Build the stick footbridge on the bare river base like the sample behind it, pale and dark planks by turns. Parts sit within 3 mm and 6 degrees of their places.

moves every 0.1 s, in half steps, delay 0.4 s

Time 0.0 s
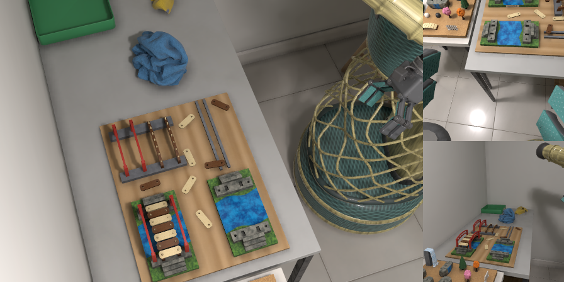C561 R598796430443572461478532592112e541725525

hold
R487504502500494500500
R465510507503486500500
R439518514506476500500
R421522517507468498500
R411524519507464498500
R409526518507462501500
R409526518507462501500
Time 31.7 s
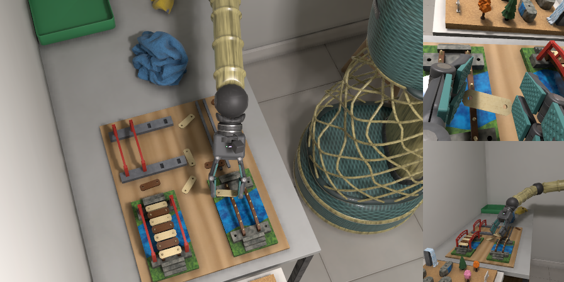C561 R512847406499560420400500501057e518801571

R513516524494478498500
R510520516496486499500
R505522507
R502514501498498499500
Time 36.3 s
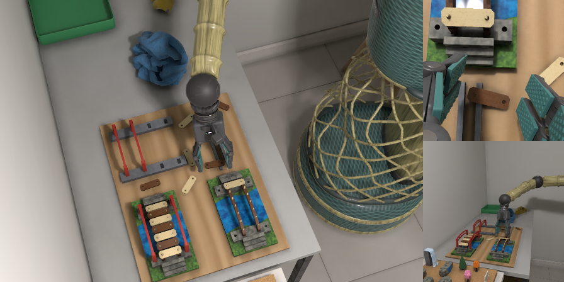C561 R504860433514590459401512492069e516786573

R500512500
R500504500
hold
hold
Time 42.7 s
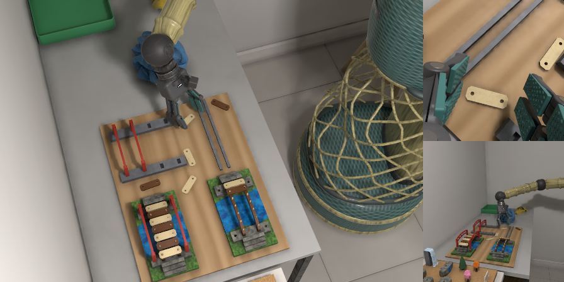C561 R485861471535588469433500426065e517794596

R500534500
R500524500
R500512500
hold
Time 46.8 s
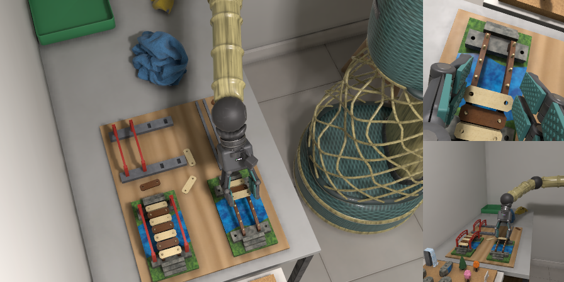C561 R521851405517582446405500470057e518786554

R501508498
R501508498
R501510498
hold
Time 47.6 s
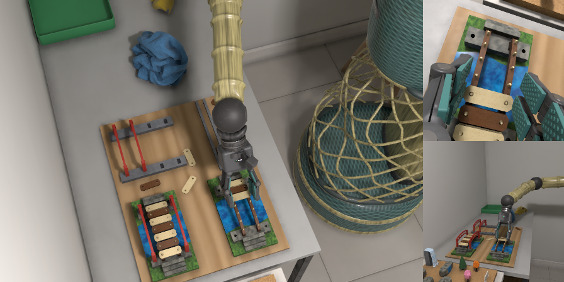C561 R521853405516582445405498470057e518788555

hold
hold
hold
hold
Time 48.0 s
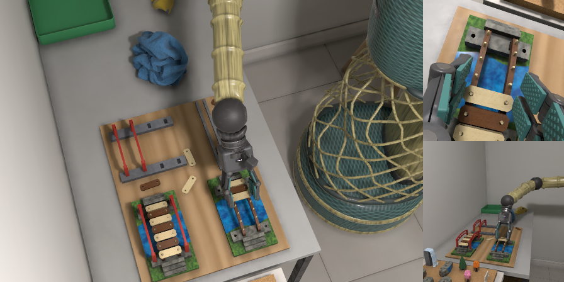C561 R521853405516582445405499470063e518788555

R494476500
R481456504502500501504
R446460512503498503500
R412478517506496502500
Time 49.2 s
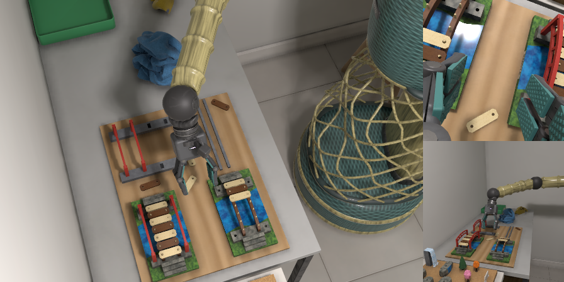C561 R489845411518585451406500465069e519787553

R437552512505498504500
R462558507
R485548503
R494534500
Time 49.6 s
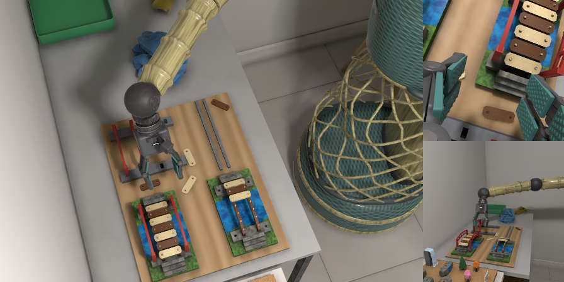C561 R467849416519587455407501463069e521789544

R498518499
R501506498502500501500
hold
R500498500
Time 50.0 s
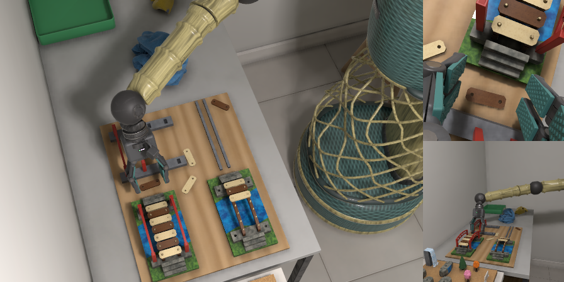C561 R460859418519588457408501462069e525795536

R499500502
R500516500
R503530500
R503530500
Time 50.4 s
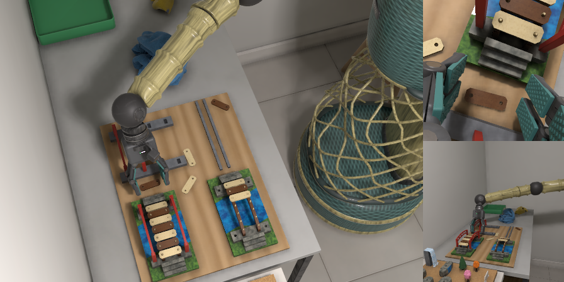C561 R460861418518589457408500462069e525796535

R500524500
R500512500
hold
hold
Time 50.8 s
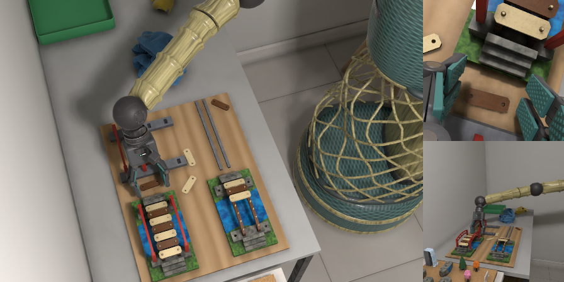C561 R460865418518589457408500462069e526798534

hold
R500500500500500500478
hold
hold
hold
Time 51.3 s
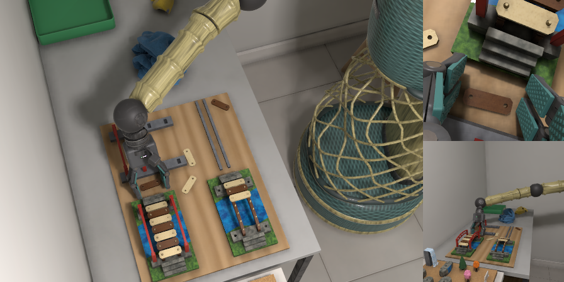C561 R460868418518589457408500462069e526799533

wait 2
R500474500
R503446500
R508420499
R519412496
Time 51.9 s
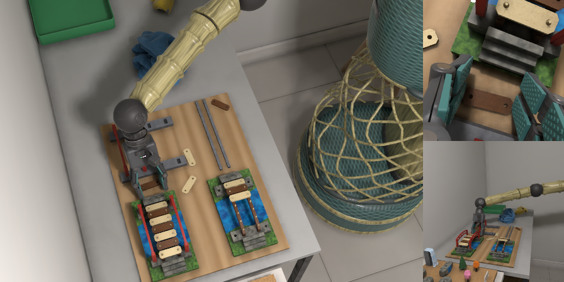C561 R460868418518589457408500462057e526800533

R548426486500502500500
R579452475500504500500
R595476471
R600490472498502499500
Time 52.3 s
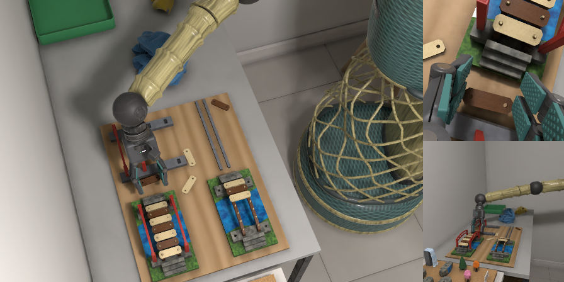C561 R461857417517589457407500462057e524794536

R602500469498504499500
R602502469498504499500
R602502469498502499500
R601500467498502499500
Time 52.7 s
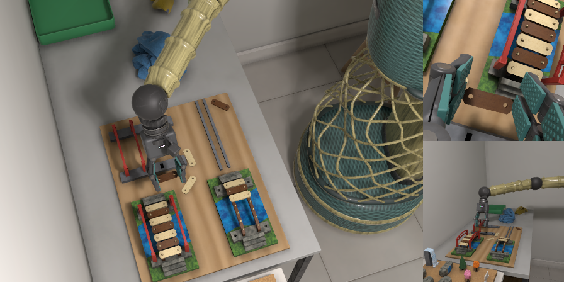C561 R476845413516589457407499464057e521786544

R597502469500504500500
R591506472500504500500
R580508476
R562512482500502500500
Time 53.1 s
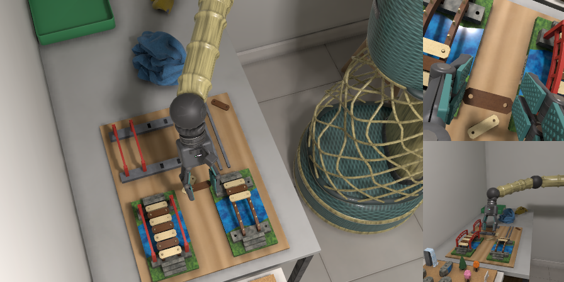C561 R495846407515588456406499467057e520784547

R539516488
R521518494
R508512496498500499500
hold
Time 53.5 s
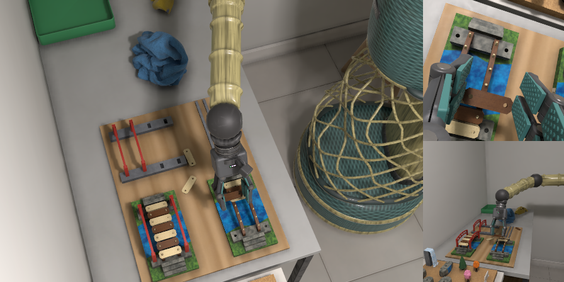C561 R516846400513588455405498469057e521780544

hold
hold
R499500502499500502500
R499502502497500500500
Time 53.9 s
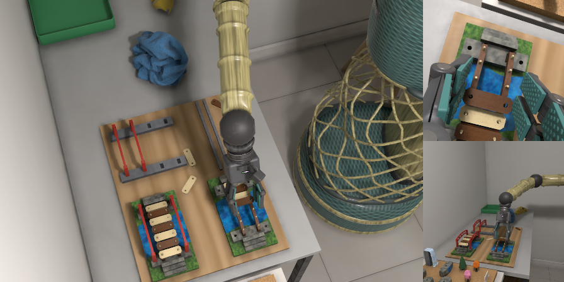C561 R523850398513588454405498470057e521781543

R499504502
R500506500
R501506498
R503508500
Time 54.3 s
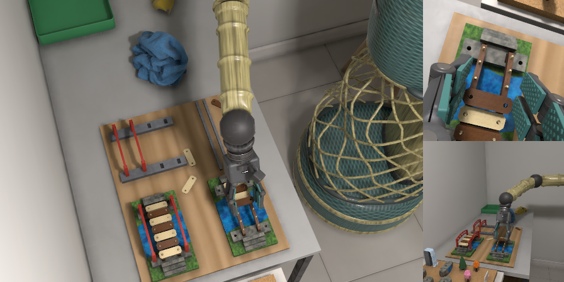C561 R523850398512588454405498470057e521781543

R502510501
R500510500
R500506500
hold
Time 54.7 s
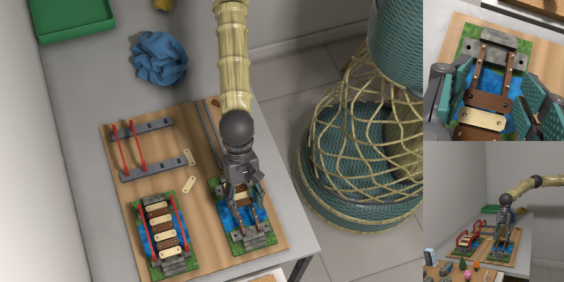C561 R523851398513587453405498470057e521782543

hold
hold
R500502500499500502510
R500502500499500502508
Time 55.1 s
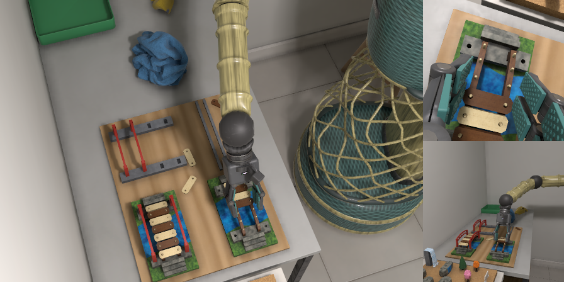C561 R523853398513587453405498470057e521783543

hold
hold
hold
hold
R496480502500498500500
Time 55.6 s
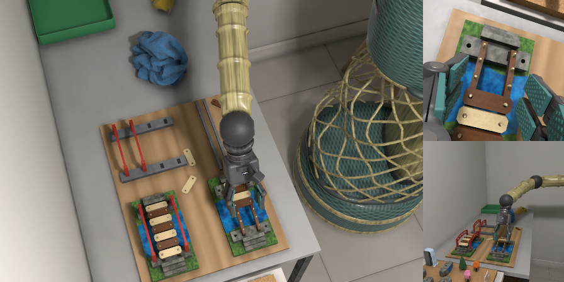C561 R523853398513587453405498470066e521783544

R490462505498494499500
R473470516498482499500
R456492528497472497500
R443508533497466497500
R443514533497464497500
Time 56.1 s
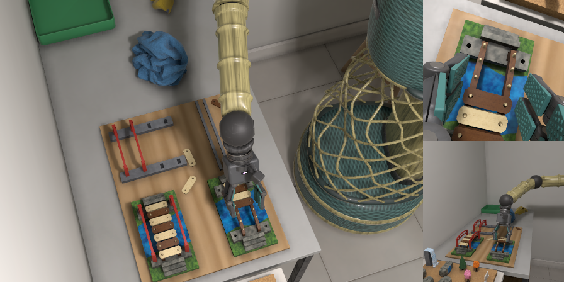C561 R523852398513587453405498470065e521783544

R447514531498466496500
R447516531498466496500
R444518532497466497500
R445520534497466497500
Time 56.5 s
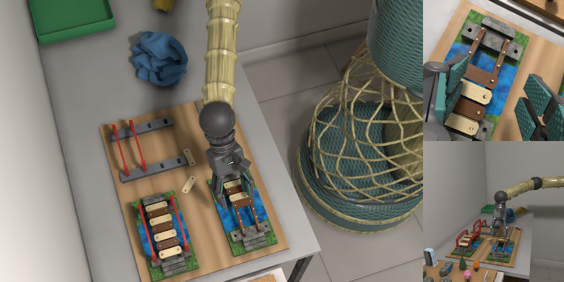C561 R514849404523586455412498452065e520788548

R447518531498466496500
R451518530500468497500
R458520525498474499500
R465520520500478500500
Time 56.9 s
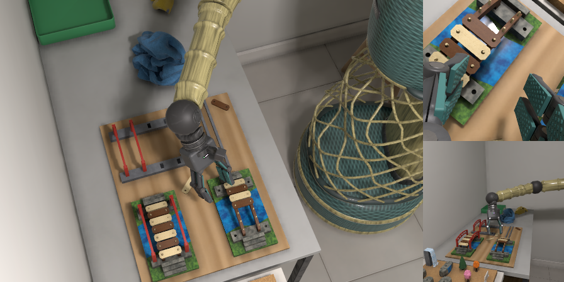C561 R504852410535585460425499433065e521796546

R478520513500486500500
R489520507500494500500
R496512502502498501500
hold
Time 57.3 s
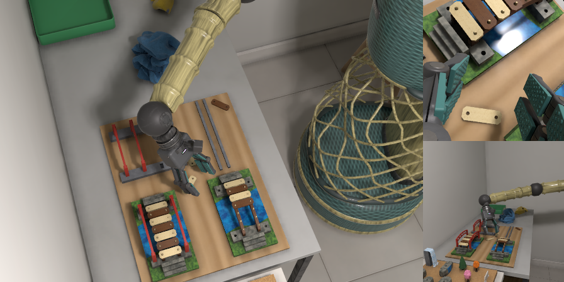C561 R493856417547583469444500417065e524799539

hold
R500500500500500500500
R500500500
R502502501
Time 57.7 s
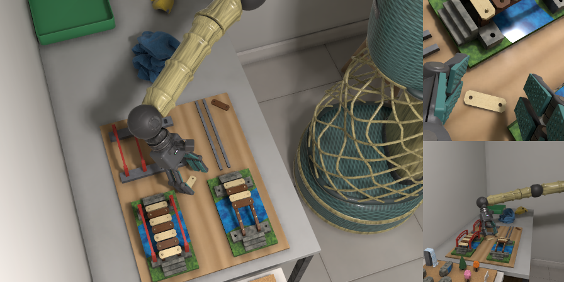C561 R488860420550582473452500412065e526801535

R503516500
R500532500
R500534500
R500524500
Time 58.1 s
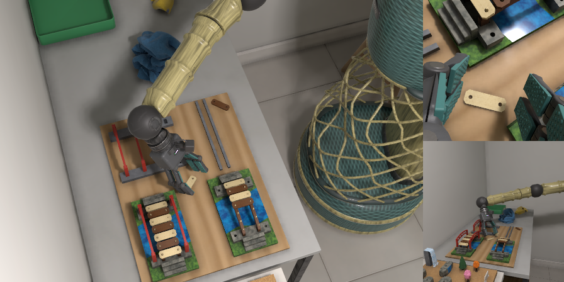C561 R488860420550582473452500412065e526801534

R500512500
hold
hold
hold
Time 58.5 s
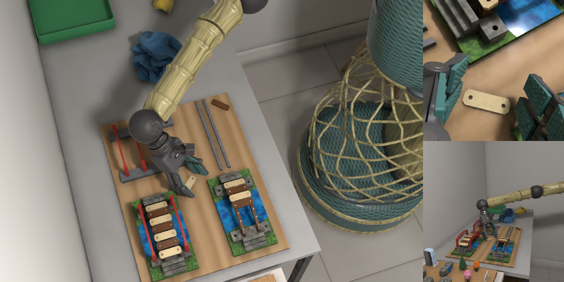C561 R488866420550582473452500412065e527803534

R502498501500500500482
hold
R500500500
hold
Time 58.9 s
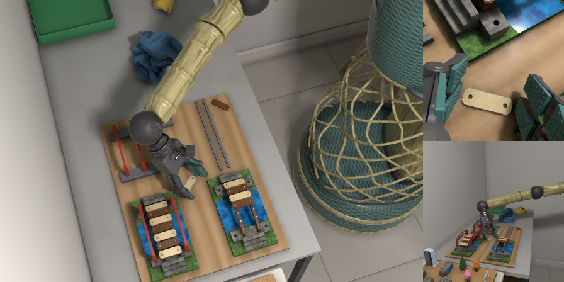C561 R488867420550582473452500412065e527804533

hold
hold
R500474500
R504446498
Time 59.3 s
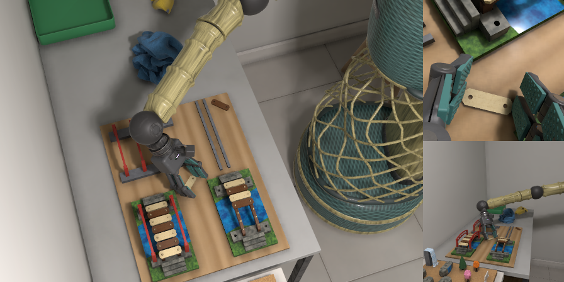C561 R488867420550582473452500412057e527804534

R519428487502510501500
R538428474502522501500
R552446463502530504500
R560468457502534504500
R563482454502536504500
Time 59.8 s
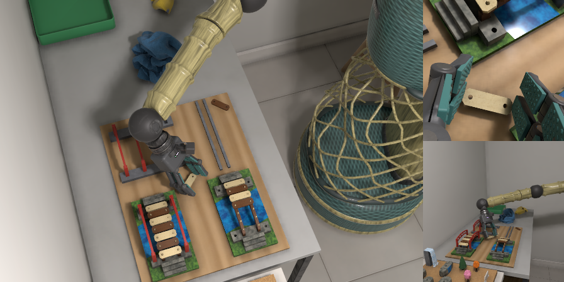C561 R488864420550582473452500412057e526801535

R563488454503538503500
R563492454503538503500
R563492454503538503500e498460496
R560494457503536503500
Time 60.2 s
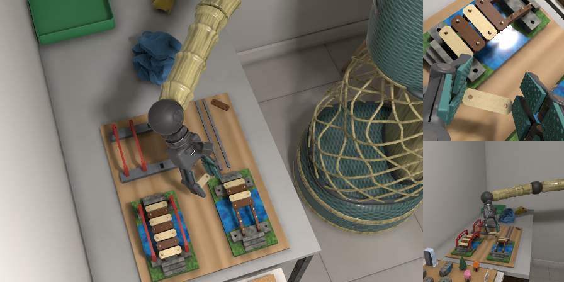C561 R499850412540585465435500424057e522795542

R555498460503534503500
R548502465503530503500
R540504471502524501500
R528510482502516501500
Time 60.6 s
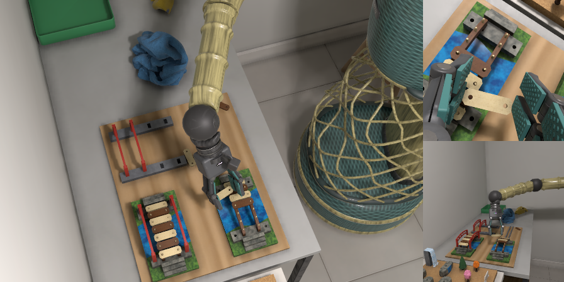C561 R512848402527587458416500446057e521788543

R513514490502508501500
R505510497
R501504498
hold
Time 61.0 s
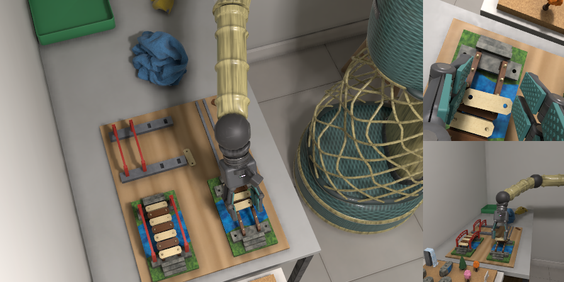C561 R523848394515588455406499467057e523781538

hold
R503502500
R501504498
R500504500
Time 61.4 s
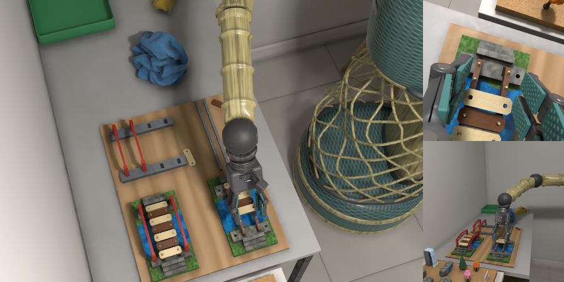C561 R525850392513588455405499470057e523780537

R500504500
R502506501
R502506501
R499508502
R499510502
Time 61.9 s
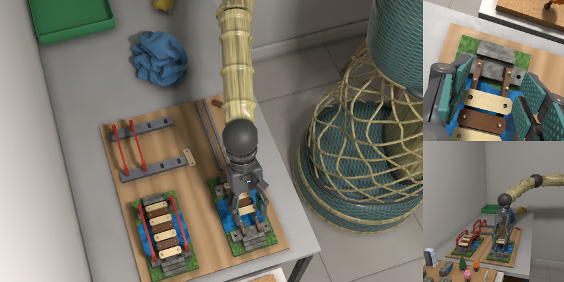C561 R525851392513588455405499470057e523781536

hold
R500502500500502500500
hold
hold
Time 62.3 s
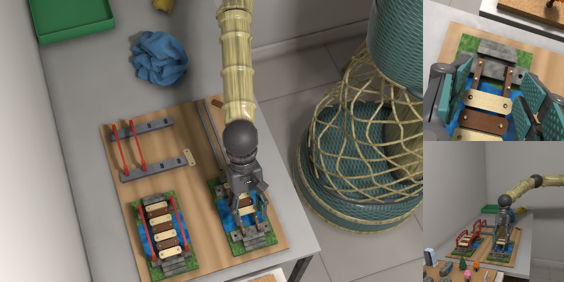C561 R525852392513588455405499470057e523781537

R500502500500500500510
R500502500500500500508
hold
hold
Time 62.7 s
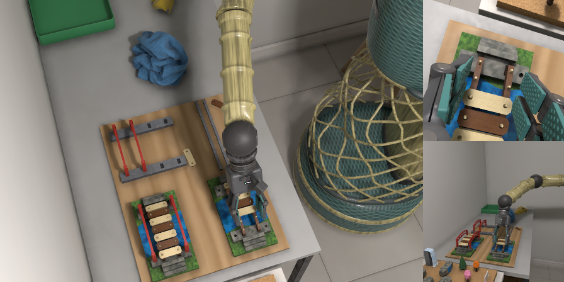C561 R525853393513588455404499471057e523782537

hold
hold
R499476507
R496458520498504499504
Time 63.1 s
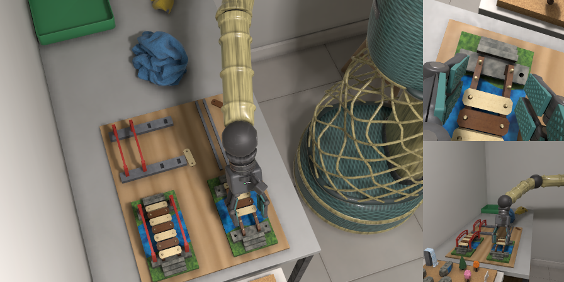C561 R525854393513588455404499471065e523782537

R489468556496514499500
R482492592496522499500
R478502610494526498500
R480508611494526498500
R481512607496526499500
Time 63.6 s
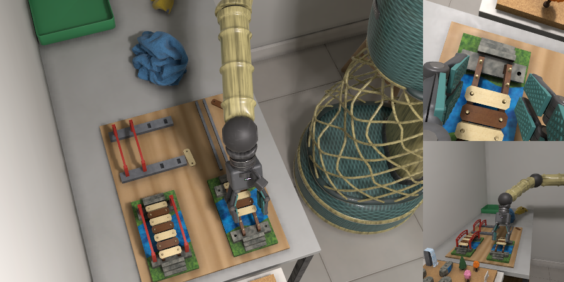C561 R525850394513588455404499471065e522779539

R481514607496526499500
R479512608496526499500
R479512608496526499500e499496609
R481512607496526499500e504504610
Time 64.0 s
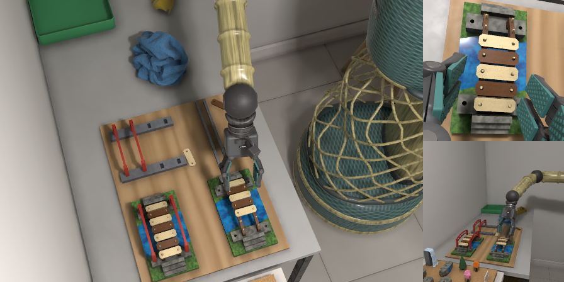C561 R521848416504586449400499490069e517772563

R481514607496524499500
R481512607494524500500
R481512607494526500500
R480514604494526500500e523524606
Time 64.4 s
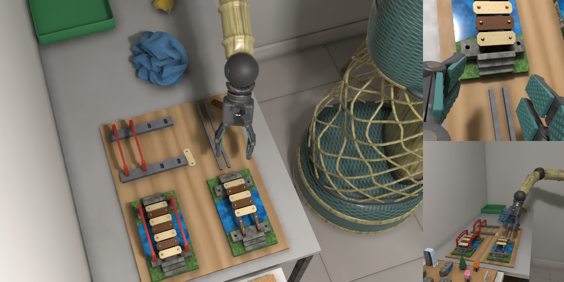C561 R517851437495584445400499508069e516768586

R480516598496524502500e527534599
R483516585497520500500
R487518568497516500500
R491520542499512502500
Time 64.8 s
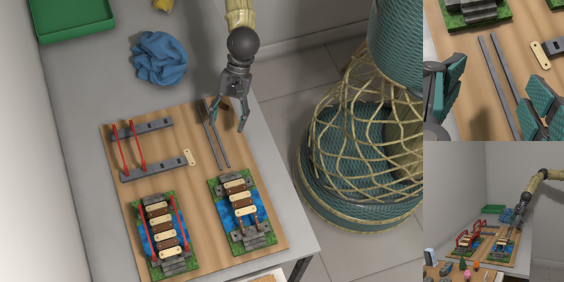C561 R512854464482581444404500530069e518770610

R496522520
R498514506
hold
hold
